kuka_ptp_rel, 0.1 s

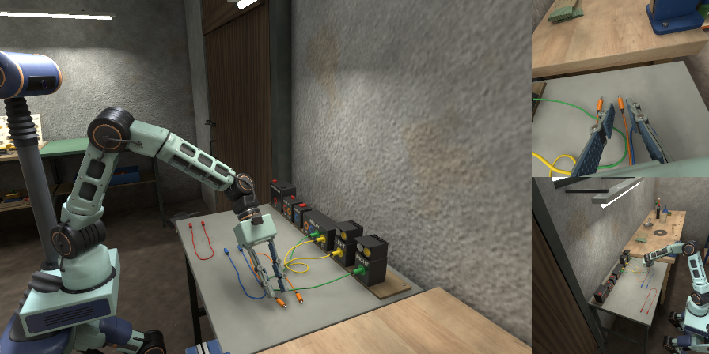R joints 44 26 32 105 -67 53 105, 509 -326 41, 12 -62 -77, -98 -20 0, 28. Torso joints 206. Base. Camera 249 -970 559, 33 89 -30, 93 -36 -3

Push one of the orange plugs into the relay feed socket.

PTP_REL {A1 0.56, A2 0.74, A3 0.66, A4 0.10, A5 -1.08, A6 0.09, A7 0.85}
